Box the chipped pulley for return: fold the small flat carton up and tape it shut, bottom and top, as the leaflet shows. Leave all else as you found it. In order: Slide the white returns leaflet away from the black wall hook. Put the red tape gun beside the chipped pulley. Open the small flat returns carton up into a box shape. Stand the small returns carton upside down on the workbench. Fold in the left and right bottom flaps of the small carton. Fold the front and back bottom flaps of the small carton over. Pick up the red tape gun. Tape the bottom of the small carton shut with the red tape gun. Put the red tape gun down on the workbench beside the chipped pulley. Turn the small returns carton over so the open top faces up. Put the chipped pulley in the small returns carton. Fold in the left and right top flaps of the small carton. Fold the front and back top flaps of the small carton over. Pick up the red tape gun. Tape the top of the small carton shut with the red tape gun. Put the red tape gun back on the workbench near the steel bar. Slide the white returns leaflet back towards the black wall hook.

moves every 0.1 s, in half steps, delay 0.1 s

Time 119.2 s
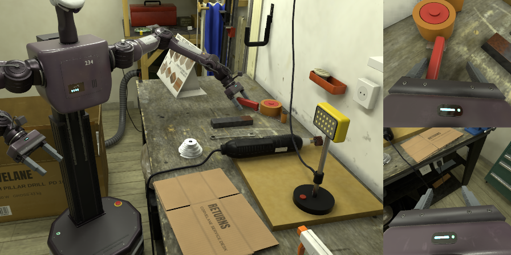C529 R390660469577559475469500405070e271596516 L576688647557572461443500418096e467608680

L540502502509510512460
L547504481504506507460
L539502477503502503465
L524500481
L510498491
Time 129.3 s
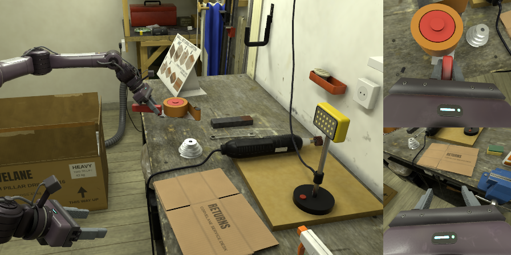C529 R445643391559559556569500427070e347580308 L466669580562579494489501401022e352605562

L496574499499500498500
L496554499
L495536497
L495524497
L498518499
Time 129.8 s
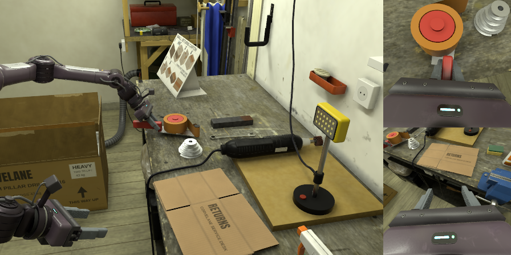C529 R445644391559559556569500427070e347580308 L466685580561579493489500401022e354610560

L498508499
hold
hold
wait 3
L496494499
hold
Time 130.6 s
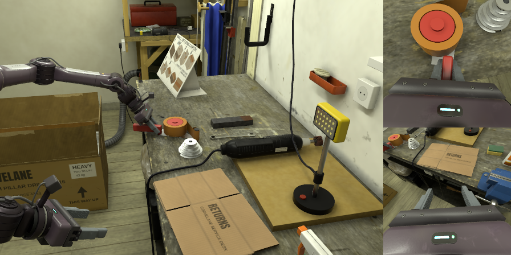C529 R445643391559559556569500427070e347580308 L466689580561579493489500401022e354611560

hold
hold
L499498498500502500533
L496494499
L482468501
